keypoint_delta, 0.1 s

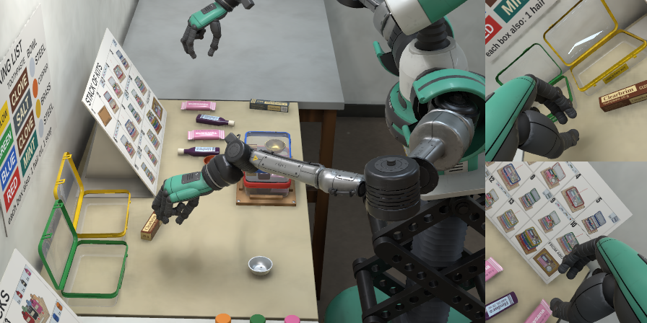R -99 873 1927, -8 100 -3, -94 -8 -33, 34, tips 15 23 124, 24 72 125, 7 72 125, -10 40 66, -21 39 59. L -135 982 1322, -24 97 1, 97 24 1, 13, tips 15 -33 124, 24 -61 125, 6 -61 125, -10 -40 66, -22 -39 59. Base. Camera 1075, 1 54 84, 100 -1 0

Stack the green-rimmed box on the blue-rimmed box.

R500500500t500501500i500500500m500500500r500500500l500500500 L470507463494499498486494498t500502500i500500500m500500500r500499499l500500500 B500500500
